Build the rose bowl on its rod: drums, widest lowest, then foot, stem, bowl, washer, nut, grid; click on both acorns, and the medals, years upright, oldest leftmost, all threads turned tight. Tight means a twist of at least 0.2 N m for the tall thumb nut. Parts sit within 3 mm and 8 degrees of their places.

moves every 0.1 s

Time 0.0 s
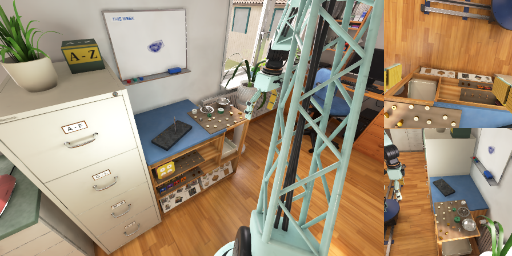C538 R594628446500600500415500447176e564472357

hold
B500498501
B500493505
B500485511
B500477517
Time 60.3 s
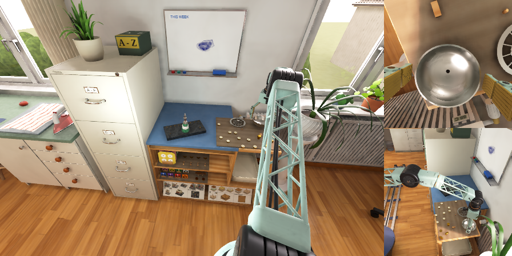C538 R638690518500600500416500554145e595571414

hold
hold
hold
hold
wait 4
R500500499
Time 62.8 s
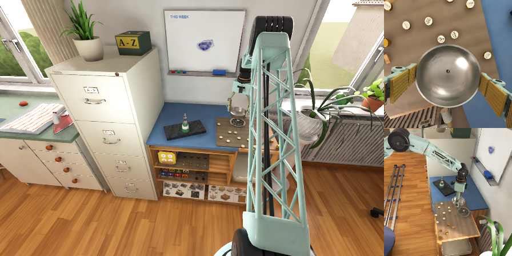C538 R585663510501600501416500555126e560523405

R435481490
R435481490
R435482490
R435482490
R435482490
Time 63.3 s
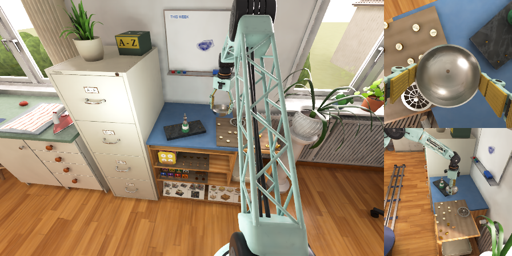C538 R550654504501600501416501555126e540511400

R435481490
R435482490
R434482490
R434483490
R435484490
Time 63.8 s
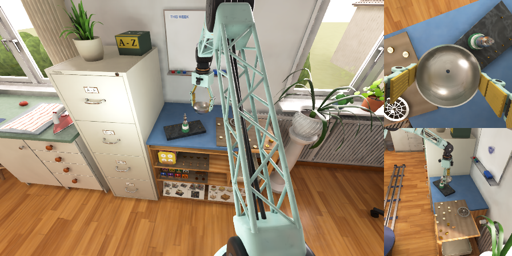C538 R512644499501600501416501555126e521504395

R437487490
R441493491
R456503493
R474509496
R490508499
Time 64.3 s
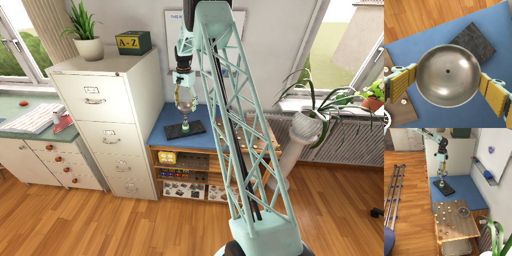C538 R486643495502600500416501555126e506503392

hold
hold
hold
hold
R500501500
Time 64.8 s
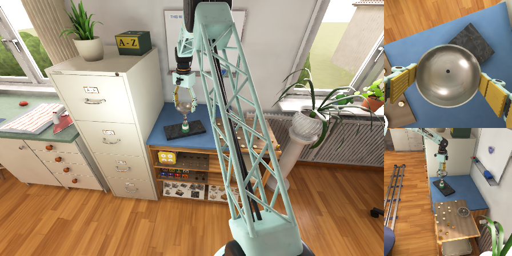C538 R485644495500600500416500555126e507504393

R500502500
R500503500
R500503500
R500504500
R500505500
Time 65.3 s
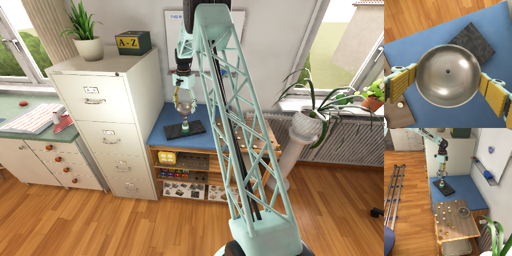C538 R485646495500600500416500555126e506505393

R500504500
R500504500
R500505500
R500505500
R500505500
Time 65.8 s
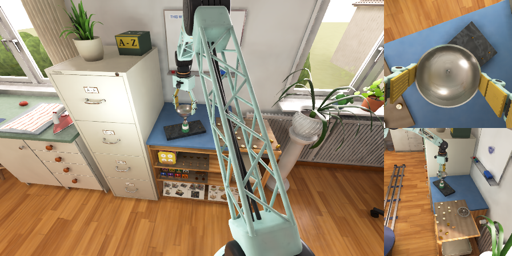C538 R485649495500600500416500555126e506506394

R500503500
hold
hold
R500499500
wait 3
R500500500500500500515
hold
hold
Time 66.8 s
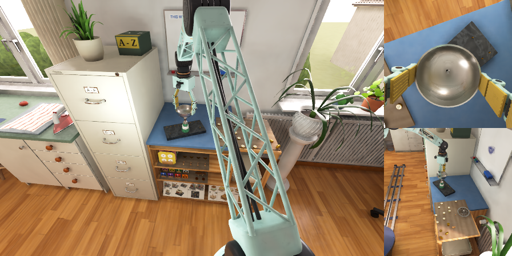C538 R485649495500600500416500555126e506506395

hold
hold
hold
hold
hold
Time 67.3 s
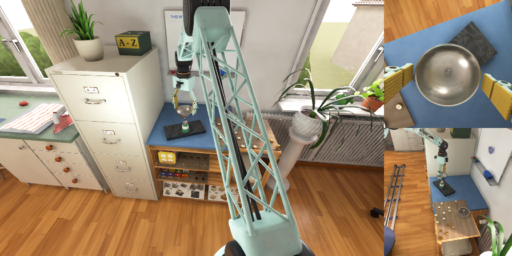C538 R485649495500600500416500555141e506506395

hold
R500494500
R501487499
R502476499
R507471498
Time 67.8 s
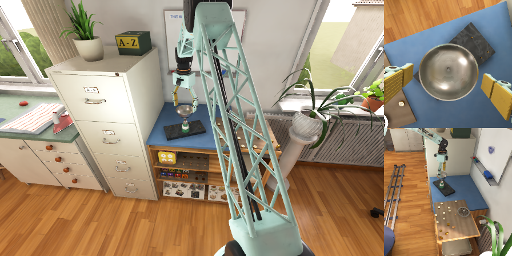C538 R486643495500600500416500555141e507504393

R521472494
R537480490500500500460
R551493487499500500460
R558505485499500500460
R560516485499500500460
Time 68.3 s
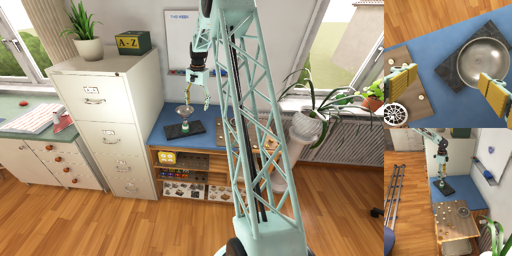C538 R509638488500600501416499554121e518494386

R560519484499500500460
R559520484499500499460
R559520484499500499460
R559520484500500499460
R560520485500501499463
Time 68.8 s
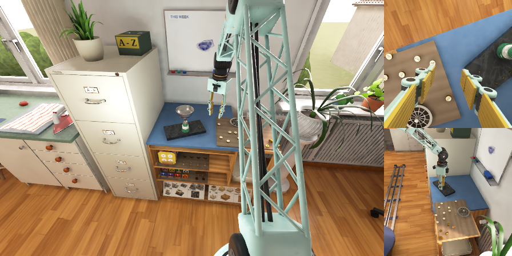C538 R541649479499600500416498554049e536492386

R559520484
R559520484
R558521484
R559521484
R559521485
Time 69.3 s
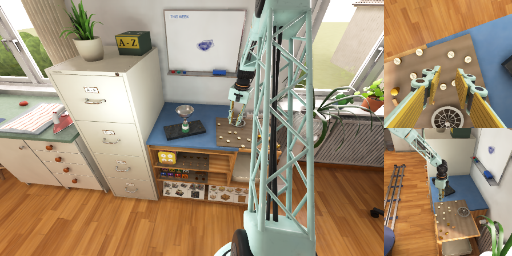C538 R572660471498600500416498555034e555494386

R559521484
R558520484
R558520485
R559521485
R559523484
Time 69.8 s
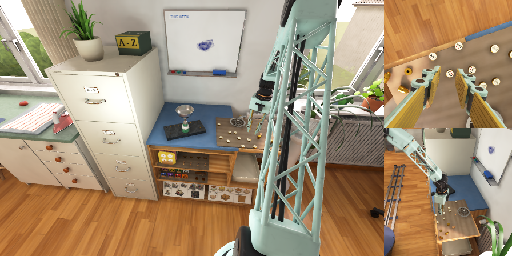C538 R603671462498600500416498555034e575500386

R557524485
R555527486
R548534488
R539538489
R525534494
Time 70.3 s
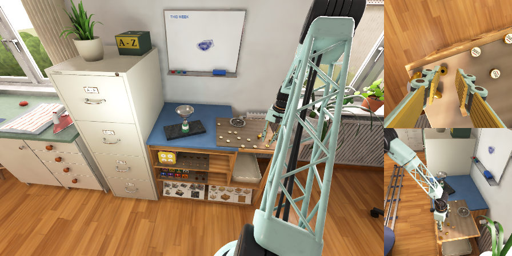C538 R627686455498600500416498555034e594512387

R511525497
R502513500
hold
hold
hold
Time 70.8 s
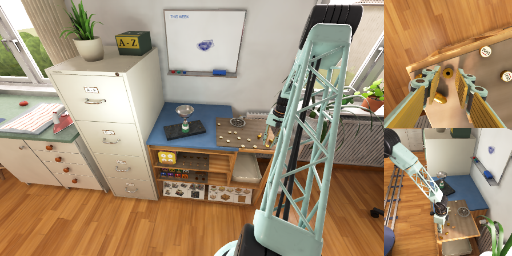C538 R630693455499600500417499555034e597517389

R500500500
hold
R500502500
R500506500
R500507500
R500505500
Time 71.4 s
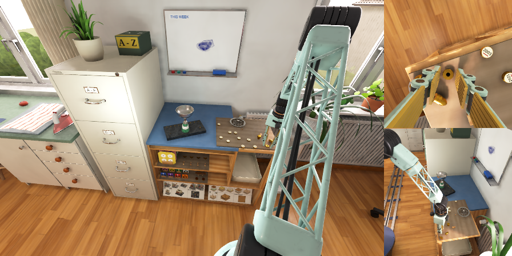C538 R630695454500600500416500555034e597518390

R500502500
R500501500500500500478
hold
hold
hold
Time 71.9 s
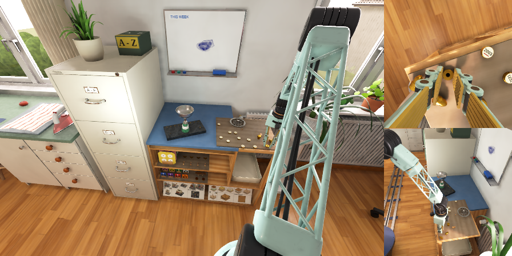C538 R630696454500600500416500555023e597518390

hold
hold
R497489500
R493477502
R478464506
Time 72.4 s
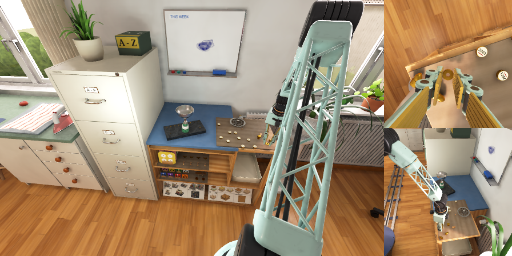C538 R628689455500600501417499555022e595515388

R463461510
R450462513
R444467515499499500500
R440474516
R439476516
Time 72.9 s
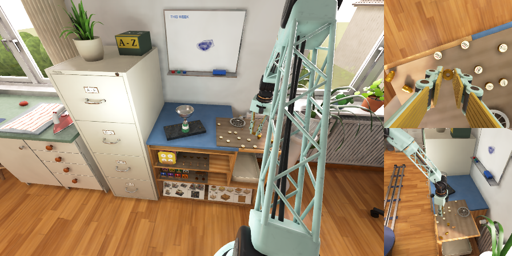C538 R600671463502600501416501555022e575501386

R438477516
R438476516
R439476516
R439477517
R439477517
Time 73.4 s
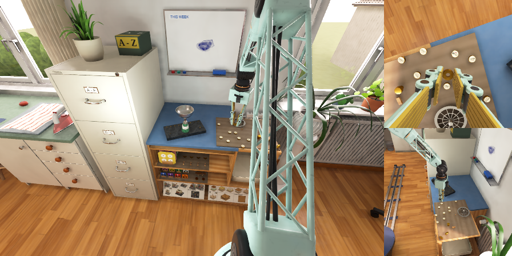C538 R568659472501600500416501555022e554494386

R438477517
R439477517
R439477517
R439476517
R439476517
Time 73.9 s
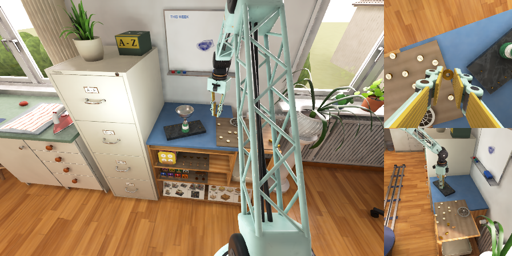C538 R535646481501600500416501555022e535492385

R439477517
R439478517
R438479517
R438482517
R439492516
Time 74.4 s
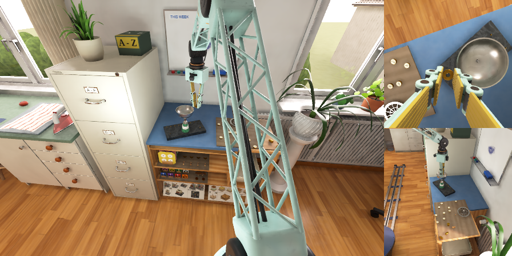C538 R502634490501600500416501555022e518494387

R443505516
R456525513
R471538509
R486537504
R496526501
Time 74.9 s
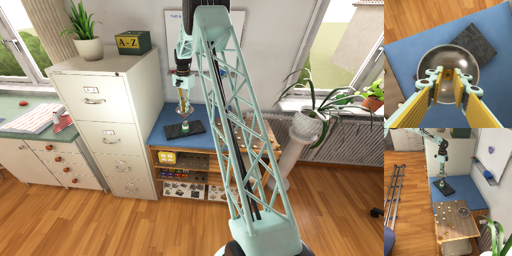C538 R485648495501600499416501554022e506506394

R501512500
hold
hold
R500500500
hold
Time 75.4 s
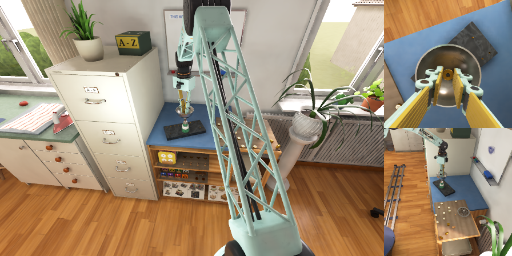C538 R485650495500600500416500554022e506506394

R500503500
R500504501
R500506501
R500505500
R500505500
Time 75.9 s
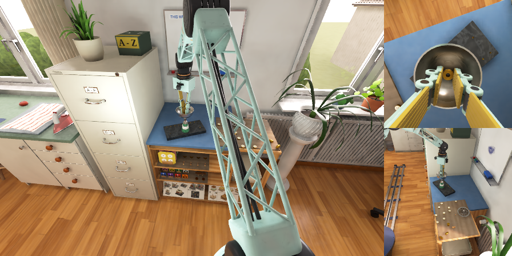C538 R485652495500600500416500554022e506507395

R500507499
R500509499
R500509500
R500505501
R500504500
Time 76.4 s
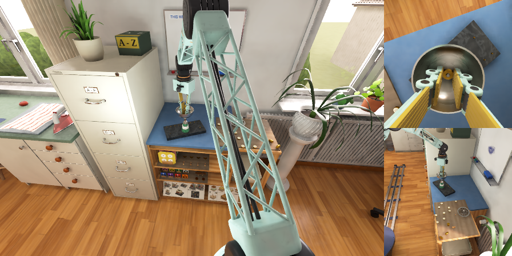C538 R485655495500600500416500554021e506509397

R500500500
hold
hold
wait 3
R500500500500500500510
R500500500500500500508
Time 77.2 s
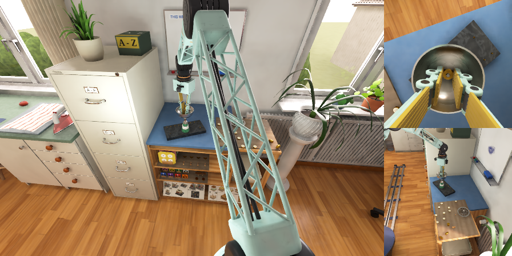C538 R485655495500600500416500554021e506508396

hold
hold
hold
R500499500
hold
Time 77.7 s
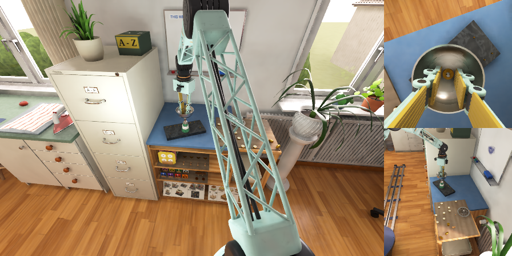C538 R485655495500600500416500554029e506508396

R500499500
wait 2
R500495500
R500489500
R502477500
R505469499
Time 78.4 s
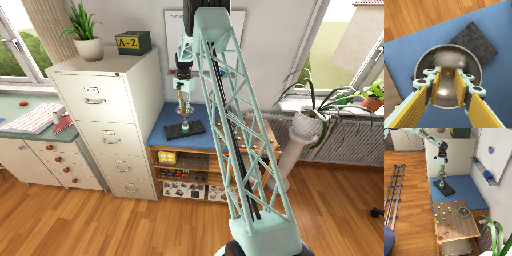C538 R486650495500600500416500554029e506506394

R517464497
R530466496499500500513
R547481494
R557497493
R562512491
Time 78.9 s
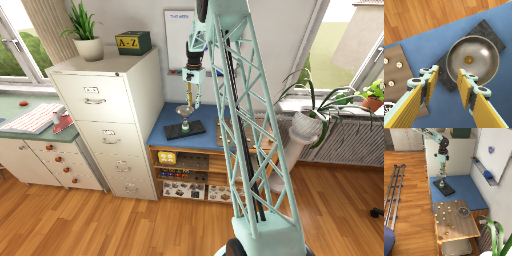C538 R504637492500600500416500554042e517497389

R561518492
R560522492
R559523492
R559523491
R559522491
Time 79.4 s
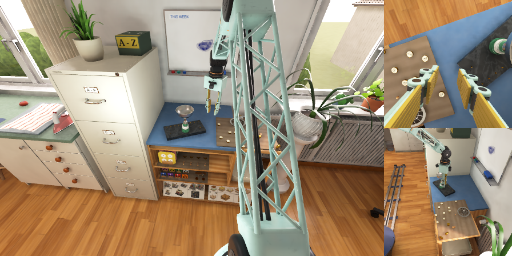C538 R536648487499600500416499554042e535497390

R559522492
R560523492
R560523491
R559523491
R559523491
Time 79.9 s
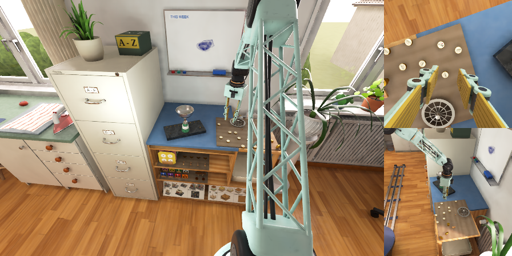C538 R567660483499600500416499554042e554502392

R559523492
R559523492
R560522492
R559523491
R558525492
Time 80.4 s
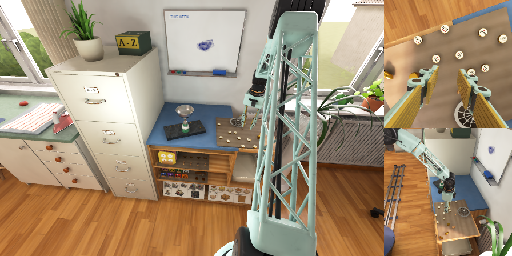C538 R599673478498600499416499554042e573510394

R555526493
R549527494
R535524495
R520519498
R507510499
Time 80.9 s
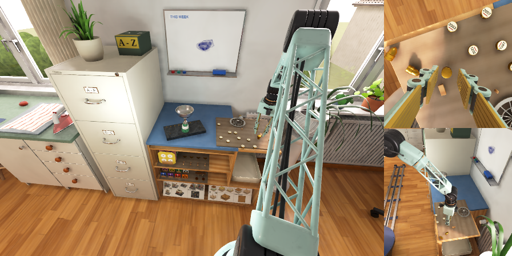C538 R621685475498600499416499554042e588521396

hold
hold
hold
R500505500
R500509500
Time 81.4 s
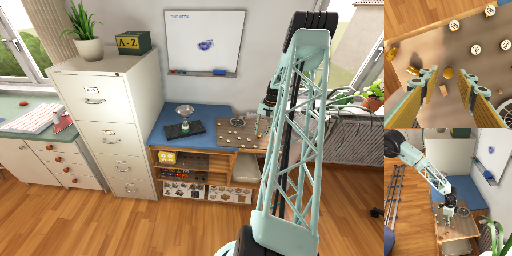C538 R621687474500600500416500554042e588521396

R499513501
R499512501
R500509500
R500505500
hold
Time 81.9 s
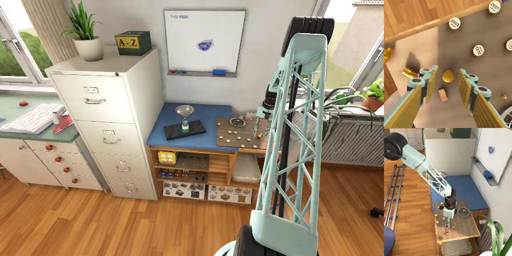C538 R621692475500600499416500554042e589524398

hold
R500500500501500500471
hold
hold
hold
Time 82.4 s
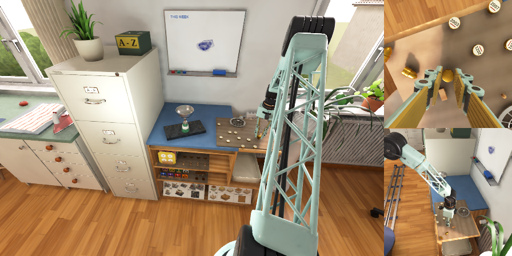C538 R621692475500600500416500554025e589524397

hold
hold
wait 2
R498489500500499500500
R493477501500497500500
R478464503499490500500
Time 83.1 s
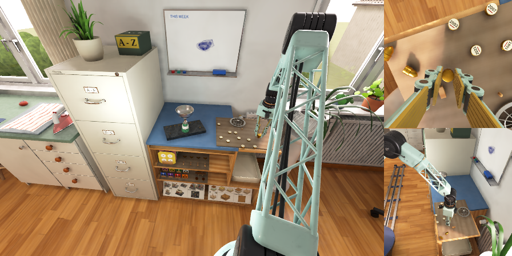C538 R620687475500600501415499553024e587521396

R463459505499482500500
R450461507499475499500
R443465508499471500500
R439471509498470501500
R438473508498469501500
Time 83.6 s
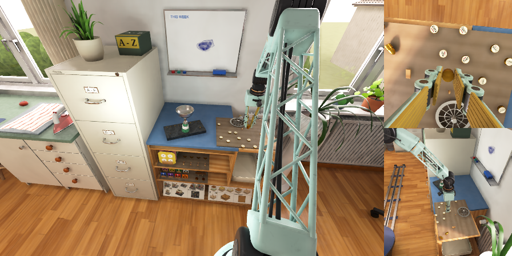C538 R594668479501600501401501510024e569506392

R438474508499469501500
R438475509500469501500
R437475509499469502500
R437475509499468502500
R437474510499468502500
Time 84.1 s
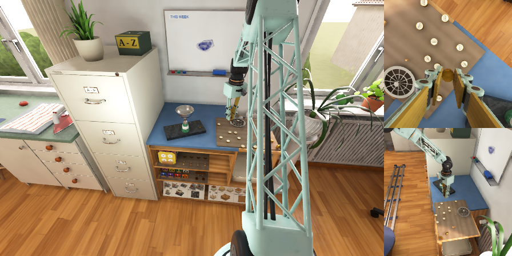C538 R561655483501600500411501454024e548498390

R437474509500469501500
R438475509500469501500
R438475509500469501500
R437475509499469502500
R437475509499469502500
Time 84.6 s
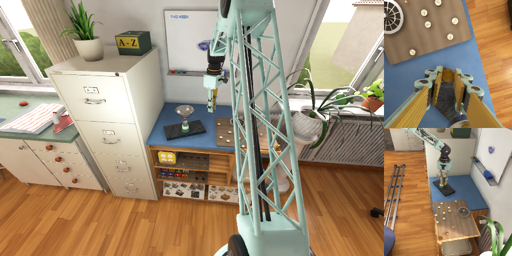C538 R528641488501600500452501412024e530494388

R437475509500469501500
R437478509500469501500
R437487509500468501500
R439499509499469502500
R451518508500476502500
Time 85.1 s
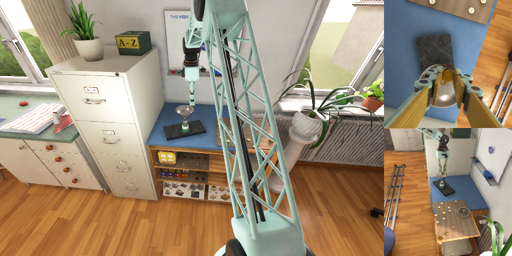C538 R495632493502600499508499400024e512497389

R466533506500483502500
R483536503501491502500
R494529501
R500515499
R501505500501500501500
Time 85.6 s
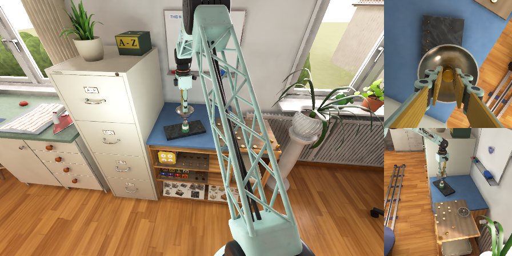C538 R485646495501600499525499403024e506505394

hold
hold
hold
R500502500
R499503500
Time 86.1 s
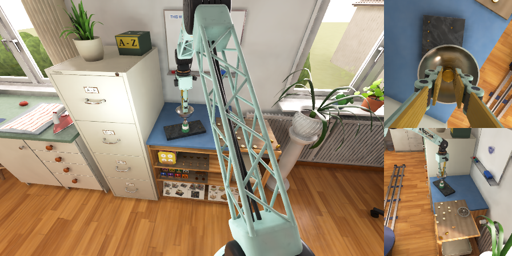C538 R485647495500600500525500403024e506505394

R499504500
R500504499
R500505500
R500506500
R500500500
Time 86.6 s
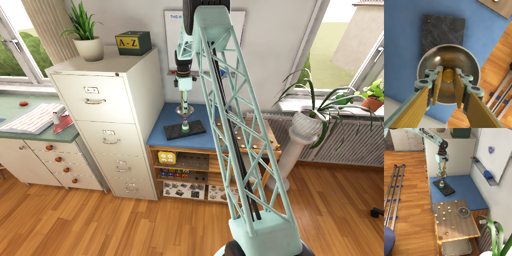C538 R485648495500600500525500403024e506506394

hold
hold
hold
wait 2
R500498500
R500496500
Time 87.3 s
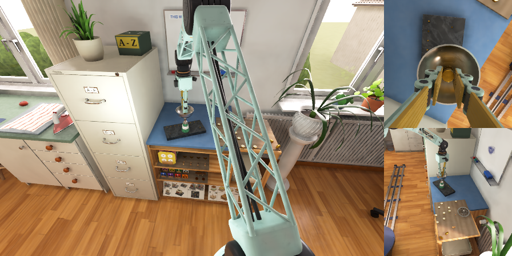C538 R485648495500600500525500403024e506505394

hold
R500498500
hold
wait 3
R500501500
R500502500
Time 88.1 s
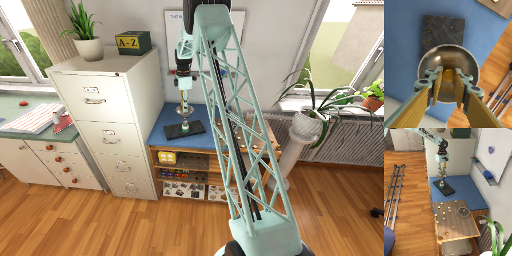C538 R485647495500600500525500403024e506505394

R500503499
R500504499
R500505500
R500505500
R500503501
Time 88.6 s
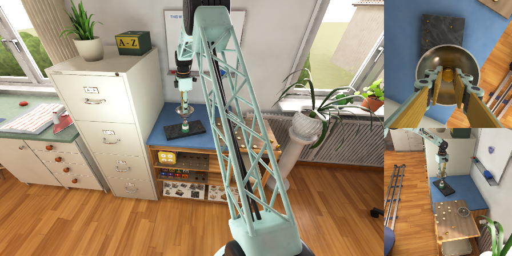C538 R485649495500600500525500403024e506506394

hold
hold
R499502501500517500500
R499502501500534500500
R499502501501540500500
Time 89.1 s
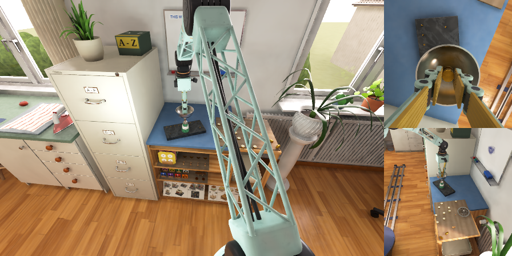C538 R485649495500600500508500400024e506506395

R500503501500541500500
R500503501500541500500
R499503501501541500500
R499503501501541500500
R499502501500541500500
